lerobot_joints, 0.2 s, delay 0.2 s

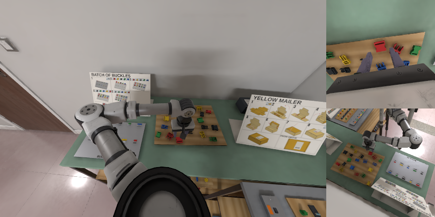R joints -49 90 94 134 93 88 91, 566 -106 76, -1 1 -100, -6 100 1, 50. Torso joints 642. Base. Camera 250 -2 634, 69 -1 -73, -2 -100 0
{"j1.pos": -48.9, "j2.pos": 89.9, "j3.pos": 94.1, "j4.pos": 134.1, "j5.pos": 92.6, "j6.pos": 87.6, "j7.pos": 91.4, "grip.pos": 45, "t1.pos": 641.9, "forward.pos": 0.0, "left.pos": 0.0, "turn_left.pos": 0.0}

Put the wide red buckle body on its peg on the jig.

{"j1.pos": -48.1, "j2.pos": 87.0, "j3.pos": 101.7, "j4.pos": 132.7, "j5.pos": 100.4, "j6.pos": 84.0, "j7.pos": 91.7, "grip.pos": 9, "t1.pos": 642.0, "forward.pos": 0.0, "left.pos": 0.1, "turn_left.pos": 0.0}
